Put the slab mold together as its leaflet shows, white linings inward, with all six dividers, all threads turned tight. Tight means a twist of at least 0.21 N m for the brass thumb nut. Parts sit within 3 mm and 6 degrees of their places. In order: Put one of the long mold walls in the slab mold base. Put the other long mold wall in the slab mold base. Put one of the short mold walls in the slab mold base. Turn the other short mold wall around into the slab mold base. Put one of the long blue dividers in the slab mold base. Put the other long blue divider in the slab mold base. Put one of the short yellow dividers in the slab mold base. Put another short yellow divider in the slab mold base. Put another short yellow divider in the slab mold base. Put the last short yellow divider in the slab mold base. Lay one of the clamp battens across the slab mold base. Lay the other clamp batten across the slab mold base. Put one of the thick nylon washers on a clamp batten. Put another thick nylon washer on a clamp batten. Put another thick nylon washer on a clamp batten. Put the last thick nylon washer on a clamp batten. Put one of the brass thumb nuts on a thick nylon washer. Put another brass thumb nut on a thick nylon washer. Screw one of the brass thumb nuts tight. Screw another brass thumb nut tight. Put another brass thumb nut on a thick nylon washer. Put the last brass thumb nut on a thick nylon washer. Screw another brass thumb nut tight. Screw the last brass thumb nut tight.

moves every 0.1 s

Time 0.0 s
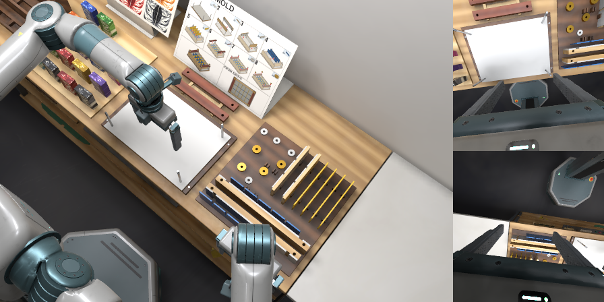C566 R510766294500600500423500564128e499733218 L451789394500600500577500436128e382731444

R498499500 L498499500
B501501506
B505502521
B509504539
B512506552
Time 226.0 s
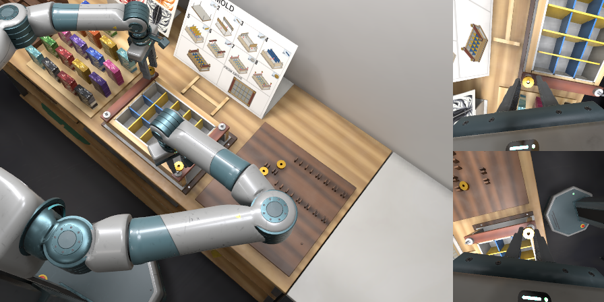C566 R463809375501600500412501452027e523736316 L435816466500600500465500406041e350746456

R492513497
hold
hold
R498500500
hold
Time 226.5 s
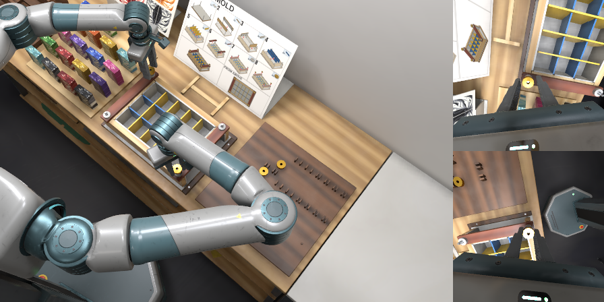C566 R462812375500600500413500450027e523739316 L435815466500600500465500406041e350746456

hold
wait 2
R499500499
R499502499
R499504500
R499506500
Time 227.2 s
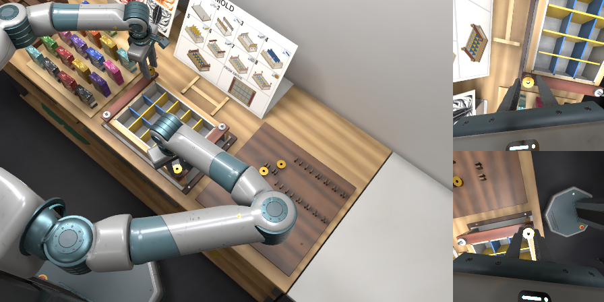C566 R462812375500600500413500450027e523739316 L435815466500600500465500406041e350746456

R498506500
R498506499
R499506499e499501502
R499505499
R499503500
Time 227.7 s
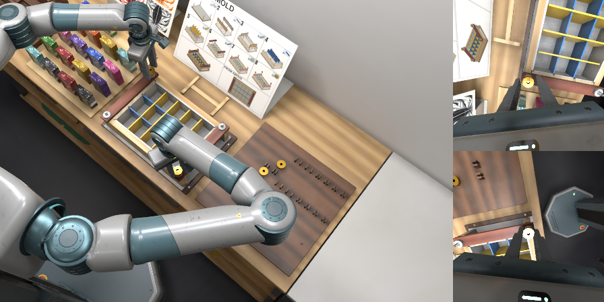C566 R462815375500600500413500450027e523740317 L435816466500600500465500406041e350746456

hold
hold
hold
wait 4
R498499500500523500500 L499499499500523500474
R498499500500546500500 L499499499500546500500
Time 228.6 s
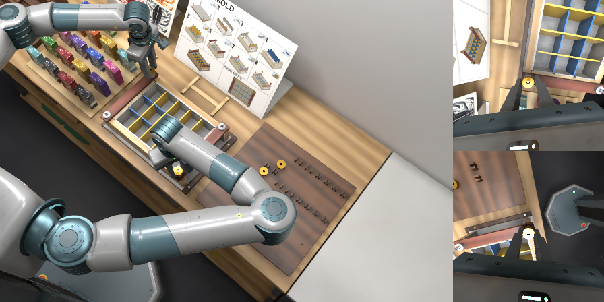C566 R462816375500600500408500460027e523740317 L435816466500600500455500411028e350746456

R498499500500565500500 L499499500500565499500
R498499500500571500500e500503501 L498499499500572499500
R498499500500573500500 L498499499500573499500
R498499500500574500500 L498499499500574500500
R498499500500575500500 L498499499500574500500
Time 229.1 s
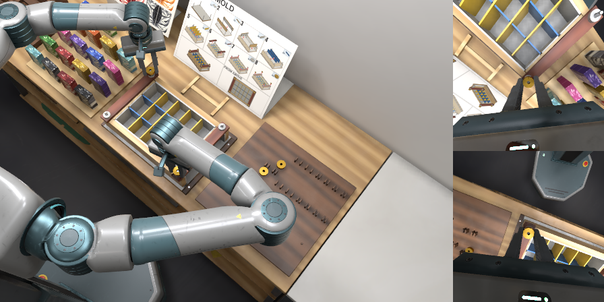C566 R462816375500600500411500545027e523742317 L435816466500600500402500478028e350745457

R498499500500575500500e500504501 L498499499500575499500
R498499500500574500500 L499499499499574499500
R498499500500574501500 L499499499499574499500
R498499500500574501500 L499499499499574500500
R498499500500574501500e500503499 L499499499500575499500
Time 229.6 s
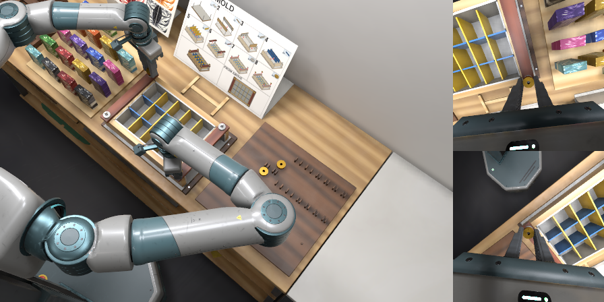C566 R462816375500600500503500600027e523744316 L435816466499600500439500579028e350744456

R498499500500574500500 L499499499500575499500
R498499500500574500500 L499499499499575499500
R498499500501574500500 L499499499499574499500
R498499500501574501500e499504499 L499499499499574500500
R498499500501574500500 L498499499500574499500
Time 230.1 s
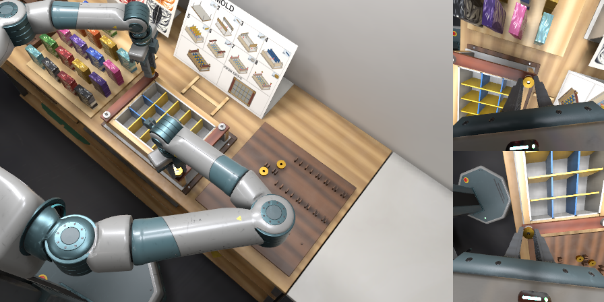C566 R462816375500600500587500549027e523746316 L435816466500600500537500593028e350743457

R498499500501574500500 L498499499500574500500
R498499500501574500500 L498499499500574500500
R498499500501574500500e501504498 L498499499500574500500
R498499500501574500500 L499499499499575500500
R498499500501574500500 L499499499499575500500
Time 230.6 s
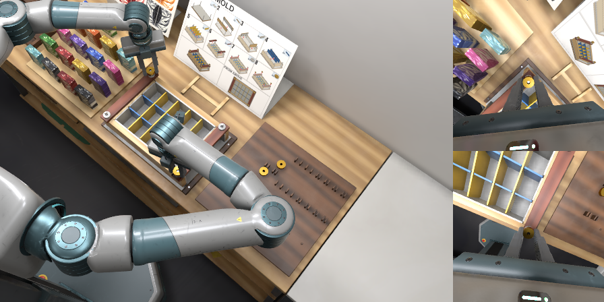C566 R462816375500600500587500451027e523747316 L435816466500600500599500516028e350743457

R498499500501574500500e500505499 L499499499499575500500
R498499500501574500500 L498499499500574499500
R498499500501574500500 L498499499500574499500
R499499500501575500500e499504500 L498499499500574499500
R499499500501573500500 L498499499500573500500
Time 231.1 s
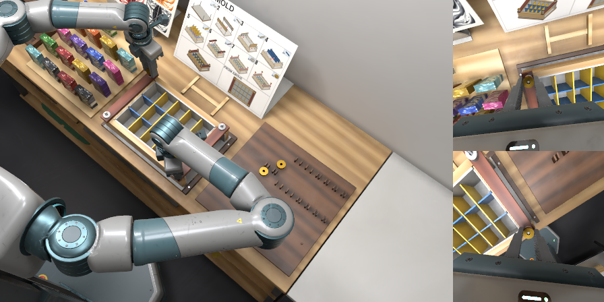C566 R462816375500600500502500400027e522749316 L435816466500600500564500423028e350742457

R499499500501541500500 L498499499500541500500
R499499500501496500511 L498499499500496500510
R499499500500456500500e501497500 L498499499500456500500
R498499500500435500500 L499499499500435500500
R498499500500427500500 L499499500500427500500
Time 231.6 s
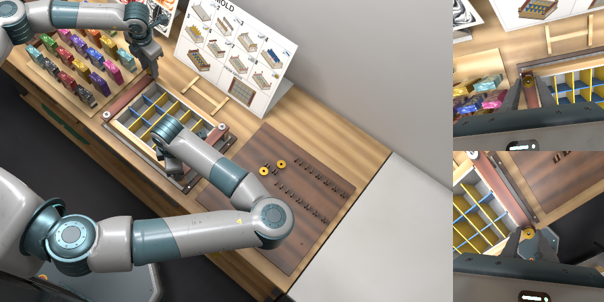C566 R462816375500600500514500401038e522749316 L435816466500600500572500431038e350742457

R498499500500425500500e501496501 L499499500500425500500
R499499499501424500500 L498499500500424500500
R499499499501424500500e500494500 L498499499500424500500
R499499499501424500500 L498499499500424500500
R498499500500424499500 L499499499500424500500
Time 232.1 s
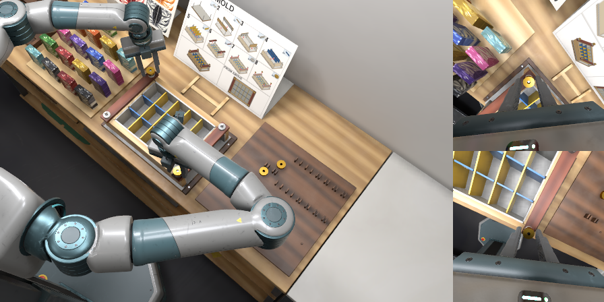C566 R462816375500600500596501473038e523747316 L435816466500600500592500539038e350743457

R499499500500424499500e500496503 L499499500500424500500
R499499500500424499500 L499499499500425500500
R499499500500425500500 L499499499500425500500
R498499499500425500500e501495500 L499499499500425500500
R498499499500425500500 L498499499500424500500
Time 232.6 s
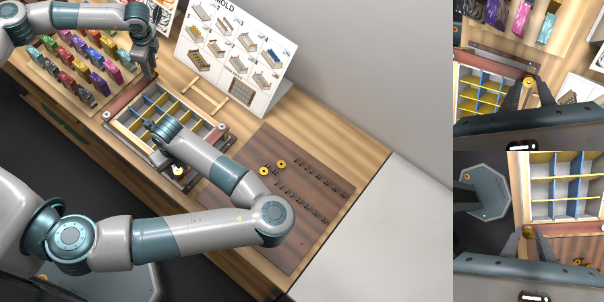C566 R462816375500600500571500570038e523746316 L435816466500600499512501599038e350744457

R498499499500424500500 L498499500500424500500
R499499500500424500500e501495500 L498499500500424500500
R499499500500424500500 L499499500500424501500
R499499499500424499500 L499499499500424501500
R499499499500424499500e501495501 L499499499500424501500
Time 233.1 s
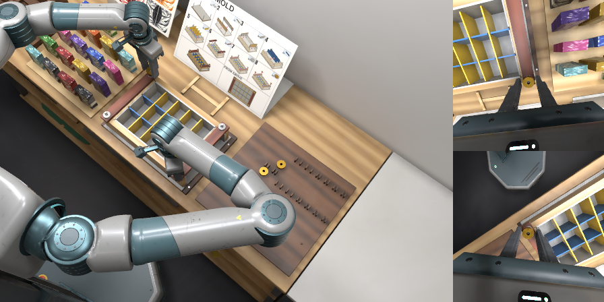C566 R462816375500600500474500597038e523744316 L435816466500600499419500559038e350745456

R498499499500424499500 L499499499501424500500
R498498500500424500500 L498499499501424500500
R498498500500424500500 L498499499501424500500e503501499
R499499500500424500500 L498499499500425500500
R499499499500425499500 L499499500500425500500
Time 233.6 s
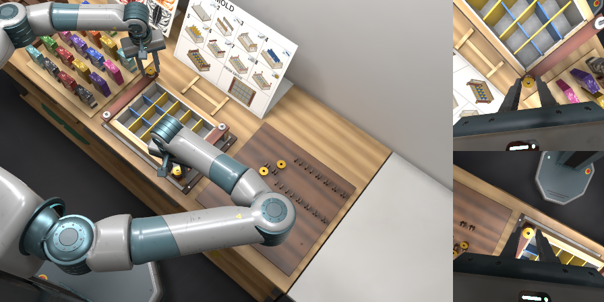C566 R462816375500600500403499525038e523742316 L435816466500600500409500459038e350746456

R499500499500425499500e500495503 L499499500500424500500
R499499499500424499500 L499499500500424501500
R499499500500435500500 L498499500500435501500
R498498500500457500500 L498499499500457500500
R498499499500479500500
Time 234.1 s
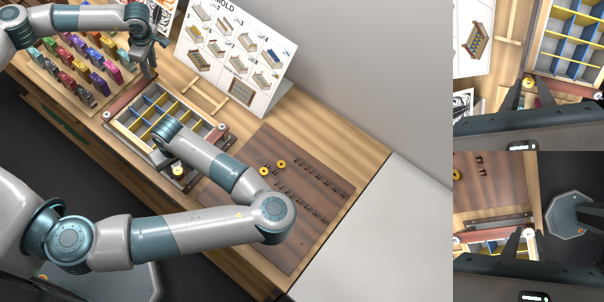C566 R462816375500600500419500442038e523741317 L435816466500600500472500404038e350747456

hold
hold
R499499500
hold
R499499500500502500478 L499499500500502500478
R499499500500521500500 L499499500500521500500
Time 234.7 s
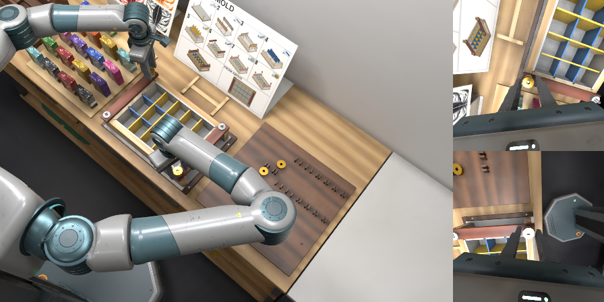C566 R462816375500600500421500439038e523741317 L435816466500600500476500403038e350748456

R499499499500544500500e500501500 L499499499500544500500
R499499500500563500500 L499499499500563500500
R499499500500571500500 L498499499500572500500
R498499500500574500500 L498499499500575500500
R498499499500575500500e499504502 L498499499500576500500
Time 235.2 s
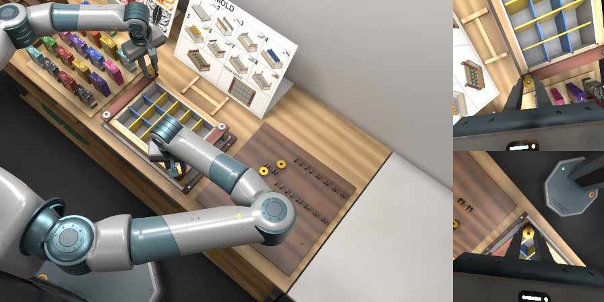C566 R462816375500600500401500512027e523742317 L435816466500600500414500448027e350746456

R498499499500576500500 L498499499499576500500
R498499499500576500500 L499499499499576499500
R498499500500576500500e500505501 L499499499499576499500
R498499500500575501500 L499499499500575499500
R498499500500575501500 L499499499500575499500
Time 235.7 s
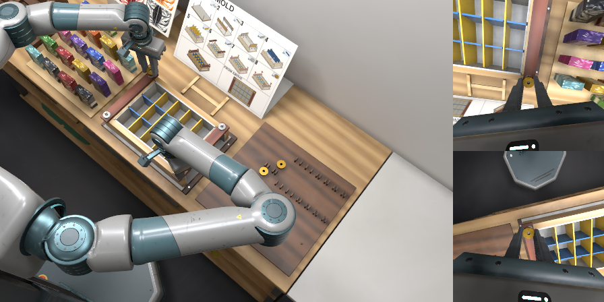C566 R462816375500600500462500592027e523744317 L435816466500600500413500549027e350745456

R498499500500575501500e500503499 L499499499499576499500
R498499500500576500500 L499499499499576500500
R498499500500576500500 L499499499499576499500
R498499500501576500500 L499499499499576499500
R498499500501576500500e499504501 L499499499499576499500
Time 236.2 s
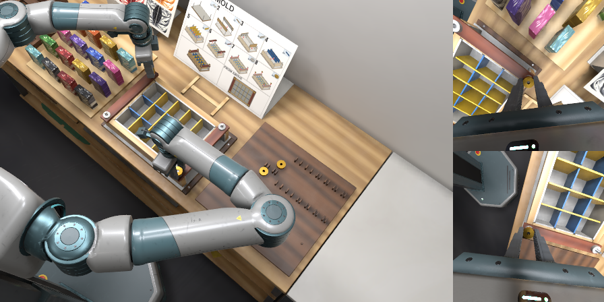C566 R462816375500600500552500585027e523745316 L435816466500600500489500599027e350744456

R498499501501575500500 L499499499499576500500
R498499501501575501500 L499499499499576500500
R498499501501575500500e500504500 L499499499499576500500
R498499501501576500500 L499499499499576500500
R498499501501576500500 L499499499499576500500
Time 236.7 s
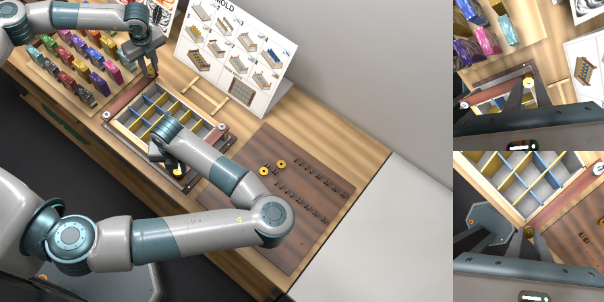C566 R462816374500600500599500487027e523747316 L435816466500600500587500550027e350743457

R498499501501576500500e500503500 L499499499499576500500
R499499501501576500500 L499499499499576500500
R499499501501576500500 L499499499499576500500
R499499501501576500500 L498499499499576500500
R499499500501575500500e498505501 L498499499500576500500
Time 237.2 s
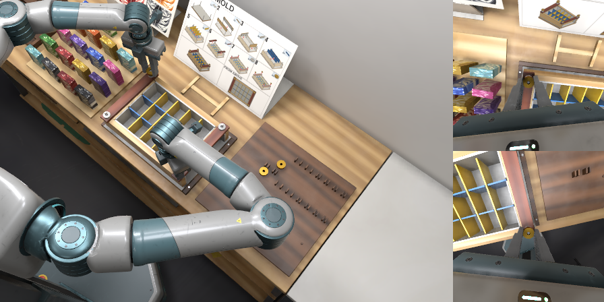C566 R462816375500600500537500407027e522749316 L435816466500600500586500449027e350743457

R499499500500575500500 L498499499500575500500
R499499500500546500500 L498499499500546500500
R499499500500501500500 L498499499500501500500
R499499500501460500511e500497500 L499499499500460500511
R499499500501436500500 L499499499500436500500
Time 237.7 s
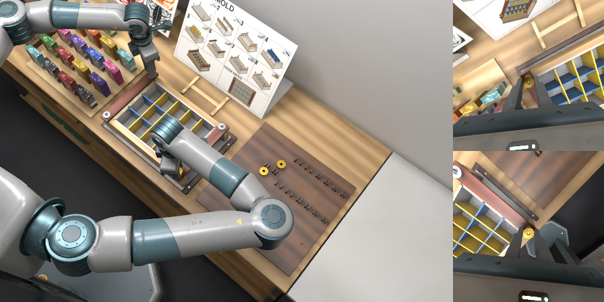C566 R462816375500600500495500400031e522750316 L435816466500600500556500417038e350743457

R499499500501428499500 L499499499500427500500
R499499499500425499500e500494503 L498499500500425500500
R498499499500424499500 L498499500500425500500
R498499500500424500500 L498499500500424500500
R498499500500424500500 L499499499500424500500
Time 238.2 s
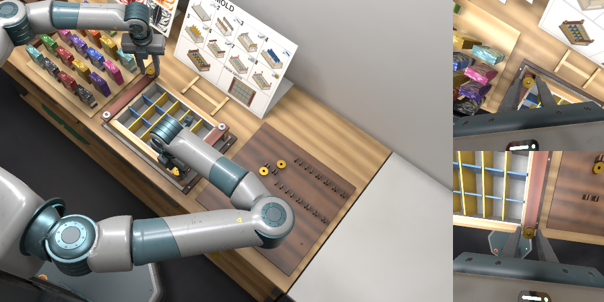C566 R462816375500600500583500444038e523748316 L435816466500600500600500505038e350743457

R499499500500424500500e500496501 L499498499500424500500
R499499499500424500500 L499498499500424500500
R499499499500424500500 L498498499500424500500
R499499499500425500500e500496501 L498499500500424500500
R499499500500425499500 L498499500500425500500
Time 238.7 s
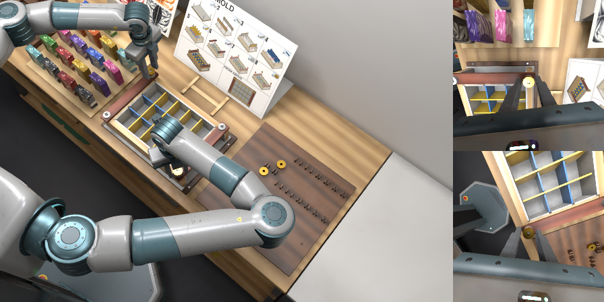C566 R462816375500600500589500545038e523746316 L435816466500600499544501590038e350744457

R498499500500425499500e500493503 L499499500500425500500e503501500
R498499500500424500500 L499499499500424500500
R498499500500424500500 L499499499500424501500
R499499499500424500500 L498499499500424501500
R499499499500424500500e500495501 L498499499500424501500
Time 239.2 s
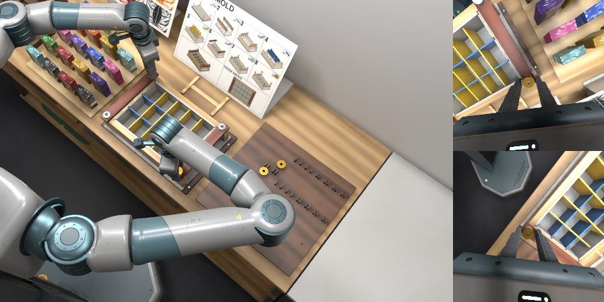C566 R462817375500600500505500600038e523744316 L435816466500600499444501583038e350745456

R499499499500424500500 L498499499501424500500
R498498500500424500500 L498499499501424500500
R498499500500424499500 L499499500501425500500
R498499500500424499500e501496502 L499499500500425500500
R499499499500424499500 L499499500500424500500
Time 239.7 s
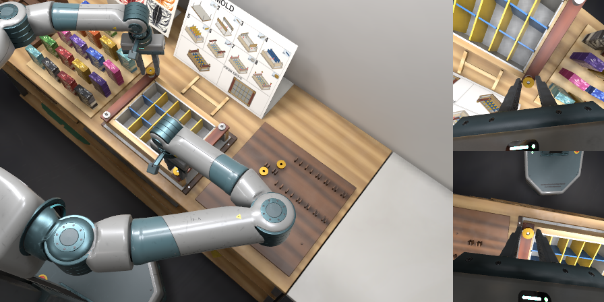C566 R462817375500600500416500554038e523743317 L435816466500600500400500492038e350745457

R499499499500425500500 L498499499500424501500
R499499499500425500500e500493501 L498499499500424501500
R499499500500424500500 L499499499500424500500
R499498500500433499500 L499499499500433500500
R498499500500454499500 L498499500500455500500
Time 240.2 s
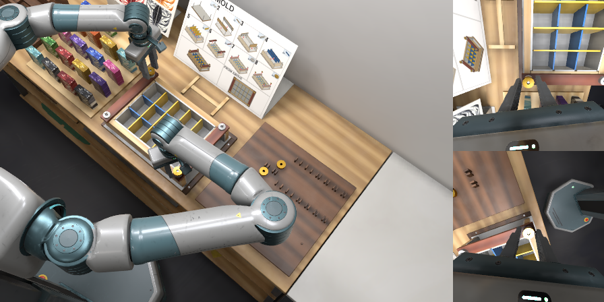C566 R462816375500600500407500463038e523740317 L435816466500600500448500414038e350747456

L498499500500477500500
hold
R499499499
hold
R499499499500502500478 L499499499500501500478
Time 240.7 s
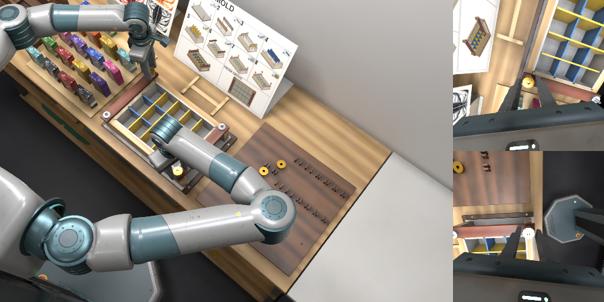C566 R462816375500600500422500437038e523740317 L435816466500600500476500403038e350747456

R499499500500519500500 L499499499500519500500
R499499500500542500500 L499499499500542500500
R499499500500561500500e501503499 L499499499500562500500
R498499500500571500500 L499499499500571500500
R498499500500575500500 L499499499500574499500
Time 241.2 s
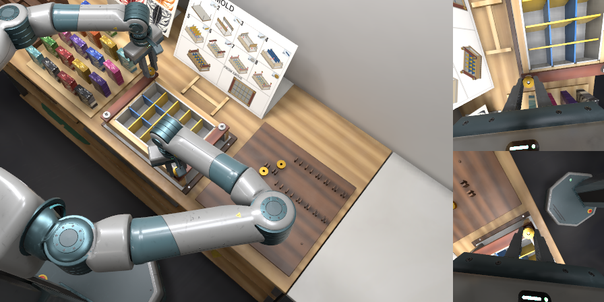C566 R462817375500600500401500487027e523741317 L435816466500600500428500430027e350746456

R498499500500576500500e500504501 L499499499500575499500
R498499500501576501500 L499499499500576499500
R498499500501576500500 L499499499500576499500
R498499500501576500500e500503500 L499499499499576499500
R498499500501576500500 L499499499499576499500
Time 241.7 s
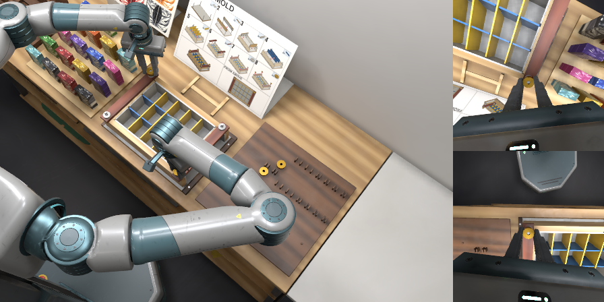C566 R462817375500600500432500573027e523743317 L435816466500600500401500517027e350745456

R498499500501576501500 L499499499499576499500
R498499500501575501500 L499499499499576499500
R498499500501575500500e500505499 L499499499499576499500
R498499500501576500500 L499499499499576499500
R498499500501576500500 L499499499499576499500
